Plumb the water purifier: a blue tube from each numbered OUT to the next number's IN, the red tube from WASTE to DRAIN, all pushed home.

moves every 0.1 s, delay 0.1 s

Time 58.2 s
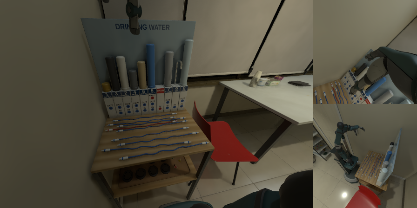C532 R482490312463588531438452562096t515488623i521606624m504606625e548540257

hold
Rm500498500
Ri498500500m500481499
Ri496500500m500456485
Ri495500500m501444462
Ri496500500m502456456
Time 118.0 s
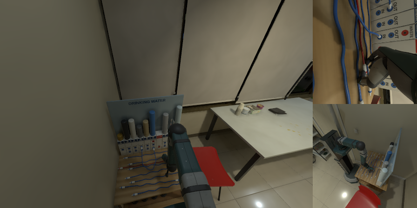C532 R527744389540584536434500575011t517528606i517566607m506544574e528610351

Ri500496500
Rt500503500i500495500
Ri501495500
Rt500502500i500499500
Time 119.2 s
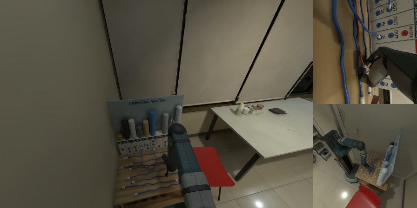C532 R527744389540584536434500575001t519536606i519559607m506544570e528609351

R496476504497493494500t501516490i502484490m500500497
R491475507494487488500
R486476511491480483500m500500497
R481480515488473479500
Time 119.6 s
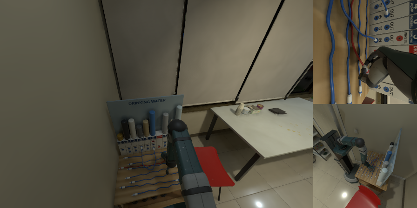C532 R525735390544582537426510567000t518536605i520558607m507544566e526599349

R478484517486469478500
R476489519486467478500m500501498
R476494519487466480500
R479502515488469483500
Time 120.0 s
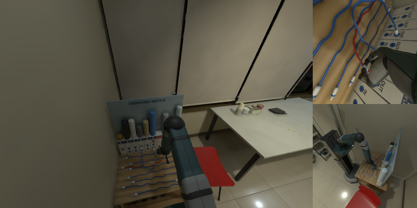C532 R518728397551575543414541532000t518537605i520558607m507544564e520591344

R484510511489473486500
R491519508491480490500
R496522506494487494500
R498516507497493497500
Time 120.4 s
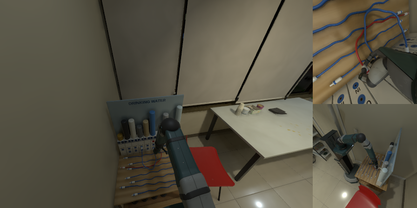C532 R510732404547571553424563483000t518537605i520558607m507545563e516596346

R498507508
R498502505
R499501502
hold
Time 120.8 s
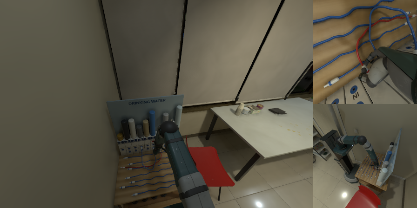C532 R509736406546571554427564477000t518537605i520558607m507545563e515602347

hold
hold
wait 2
R500500501499501500500
R500500501499502500500
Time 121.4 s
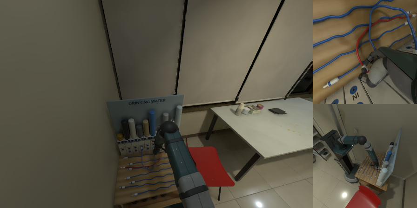C532 R509736406546571553427564477000t518537605i520558607m507545563e515602347

R500500502498503500500t502516490i502483490
R500499503497504501500
R501499503497506501500
R501500503497506501500
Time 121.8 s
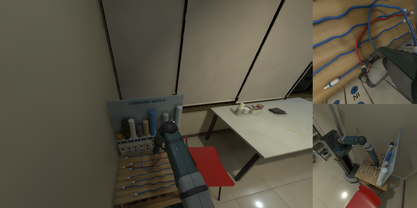C532 R509736407548573548425563478000t519536605i518558607m507545563e515603347

R500500503497506501500
R499500502497506501500
R499499502497505500500
R500499502497504500500
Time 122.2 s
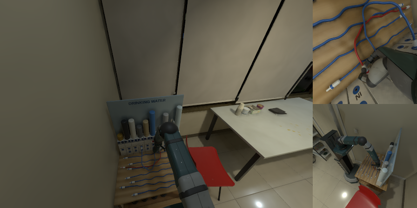C532 R509736408551576541423561482000t519536606i518558607m507545563e516604348

R500500502498503500500
R500500502499503500500
hold
hold
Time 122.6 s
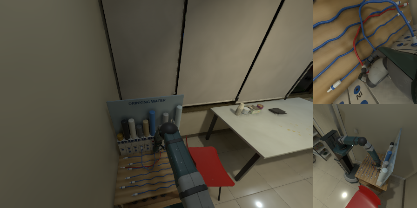C532 R509736408552577537422561484000t519536606i518558607m507545563e516605348

hold
R500500500499500500500
R500500500499499499500
R500501500498498499500
R500501500497498499500
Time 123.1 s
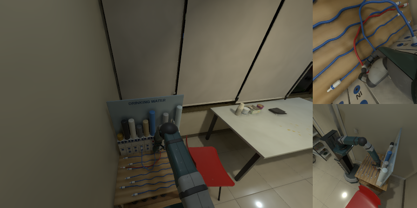C532 R509736408552577537423561482000t519536606i518558607m507545563e516605348

R500501500497498499500
R500500499498498499500
R500500499498498499500
hold
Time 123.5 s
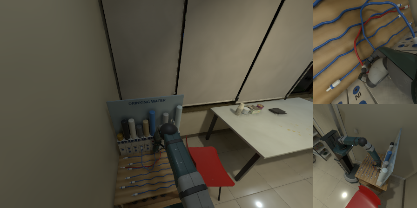C532 R509736408552578535424561478000t519536606i518558607m507545563e516607348

hold
R500501500500499500500
hold
R500500501500499500500
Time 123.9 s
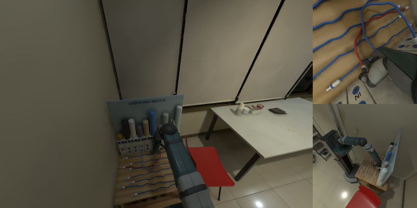C532 R509737408552578535425561476000t519536606i518558607m507545563e515607348

R500500502
R500500503
R499500505
R499500505
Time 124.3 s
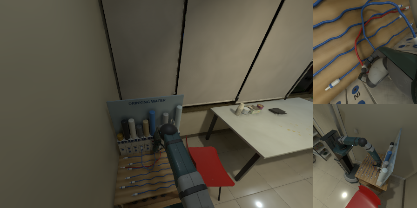C532 R509737409552578536425561476000t519536606i518558607m507545563e515608349

hold
R500499503
hold
hold
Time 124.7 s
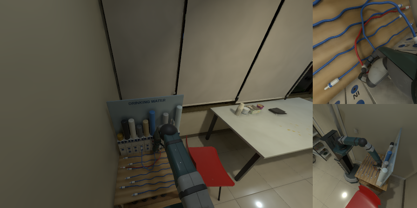C532 R509737410552578536425562475000t519536606i518558607m507545563e515609349

hold
R500499501503497500500
R499498501504494500500
R499498503503495500500
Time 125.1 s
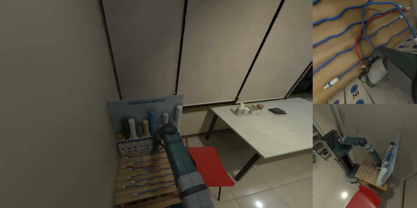C532 R509737410551577539426562474000t519536606i518558608m507545563e515608349

R499498506
R499498507
R499498508
R499498508
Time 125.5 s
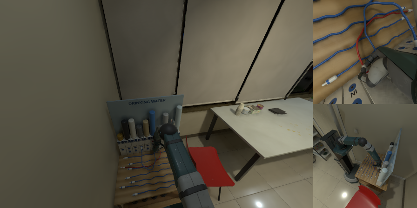C532 R508736411550576542427563472000t520536606i518558608m507545563e515607349

hold
R499499503
R499500501
hold
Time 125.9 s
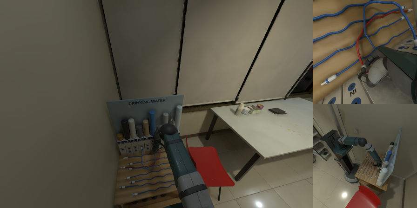C532 R508736411549576542427563473000t520536606i518558608m507545563e515608349

hold
R500500501t500517490
R500500500t499512493i502488493m500500502
Rt498503498i500498497m500499506
Rt498496500i500505500m500497509
Rt498495500i499506500m500499508
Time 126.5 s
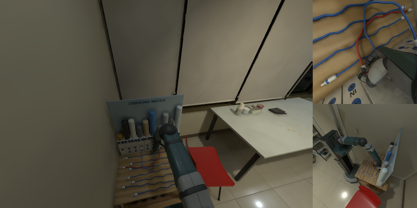C532 R508737411549576542427563473000t520536606i518558608m507545564e515608348

Rt498494502i499506501m500500503
R500500499501500500500t499496501i499505501m500500502
R500500498502500501500t499499501m500501503
R501501497504500501500t500501499
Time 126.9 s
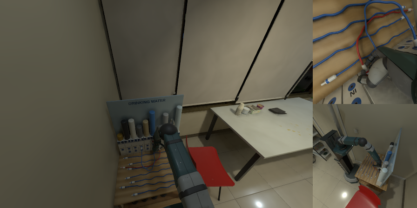C532 R508736411549576543427563473007t517530607i518562608m507543571e515607348

R501501495505500501500m499501503
R502501492507500502500m499502503
R502501490509499502500
R503501491508499502500m500501501
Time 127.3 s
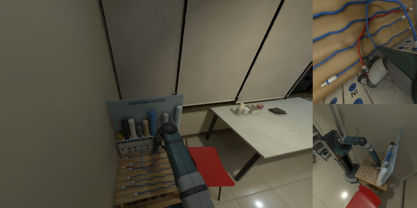C532 R508736410548574547426563477007t517531606i518563608m506543574e515605348

R503501493507499501500m500500499
R502501495505499501500
R501500496503500501500
R502500498
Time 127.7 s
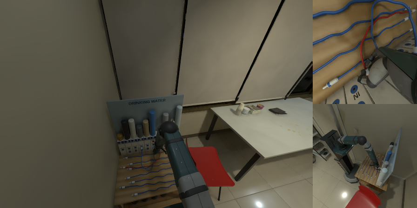C532 R509737407546569556424563484008t517531606i517565608m506544575e515602347

Ri500500499
Ri500499500
hold
Rt500504500i500496500
Ri500495500
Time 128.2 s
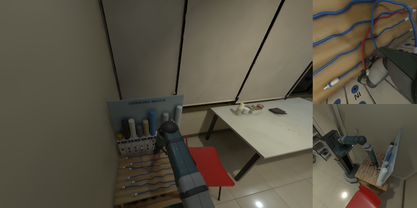C532 R510737407546569557424563485008t517531606i518564608m506544574e516602347

R500500500i501495500
Ri501495500
R499500500t500501501i501495500
Rt500502501i500495500
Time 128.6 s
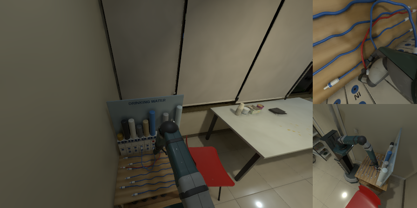C532 R509737407546569557424563485001t517535606i518559608m506544574e516602347

Rt500497500i500495500
Ri500495499
Ri501494499
Ri501495499
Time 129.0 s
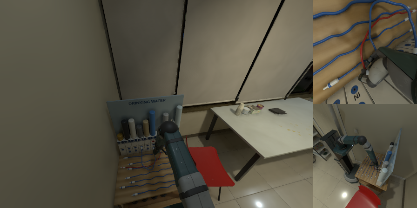C532 R509737407546569557424563485000t517534606i519554608m506544574e516602347

Ri501495498
Rt500503499i500497498
Rt501509497i501493495m500500497
Rt502514493i503488491
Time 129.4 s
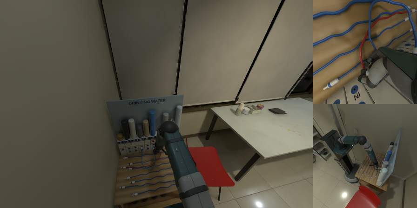C532 R509737407546569557424563485000t518533606i519551608m506544574e516602347

Rt502515493i503487491m500500497
R500500500i503486490m500500497
R500500501m500500497
R499500504m500500497
R498499508m500500497
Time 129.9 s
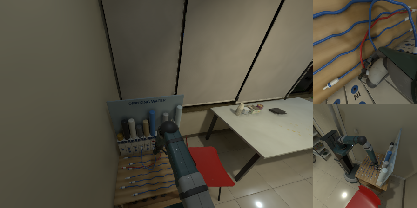C532 R509737407546569557424563485000t518535606i519551608m506544570e516602347

R498498512m500500497
R497497515t501514493m500500497
R496497518m500500497
R495497521m500500497
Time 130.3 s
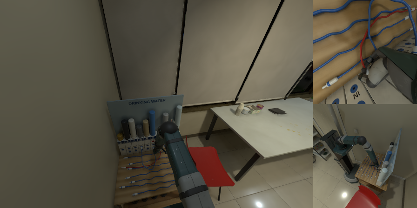C532 R509737409546569556424563485000t518535605i520551607m506544566e515603348

Ri503486492m500501498
R497496515
R499497506m500501499
R501498497501500500500
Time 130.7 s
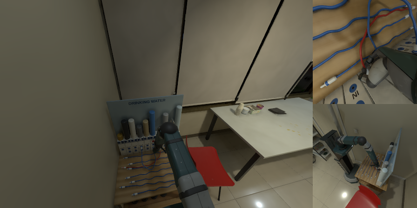C532 R508737411546569556424563484000t518535605i519551607m506545563e515604349

R501499497
R501500499i503486491
Rt501512494i503487492
Rt501508497i502491495
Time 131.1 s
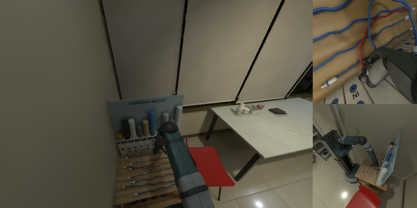C532 R509737408546568557424563485000t518535606i519551608m506545563e516603347

R501500500t500506498i501493496
Rt500503499i501498498m500500502
Rt500497500i499507499m500499505
Rt500493502i499513500m500497508
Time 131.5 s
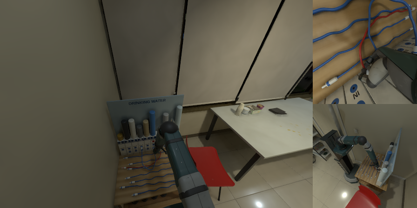C532 R509737409546569557424563485000t518535606i519552608m506545563e516603347

Rt500492502i498514500m500499509
R499500500t500495500i499512500
Ri499508500m500501504
Rt500500499i499505500
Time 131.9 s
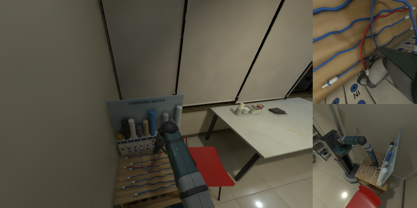C532 R509737409546569557424563485011t518528607i518565608m506543572e516603347

hold
Ri500501500
R499499498
R499495496500499500500i500499500
R498491494i500499500
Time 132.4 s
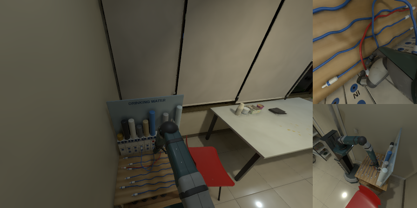C532 R509737409546569556424563485013t518528606i517569607m506544574e516603347

R496483491i500498500
R494477488500503502500
R487476484501512507500
R477478479502522513500
